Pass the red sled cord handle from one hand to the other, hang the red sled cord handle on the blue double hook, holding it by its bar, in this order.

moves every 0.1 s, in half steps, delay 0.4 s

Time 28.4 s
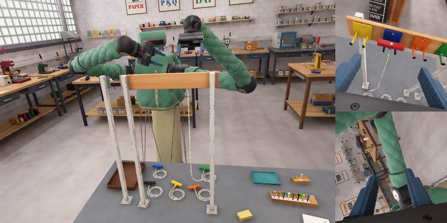C522 R492538529574543551464590476042e358544583 L522530484485558420402500518088e612586563

hold
hold
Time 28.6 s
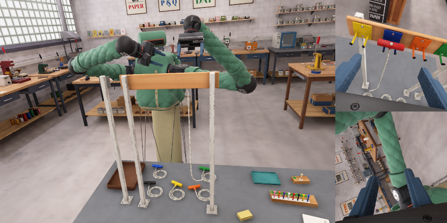C522 R492538529574543551464590476042e358544583 L522530484485558420402500518088e612586563

done
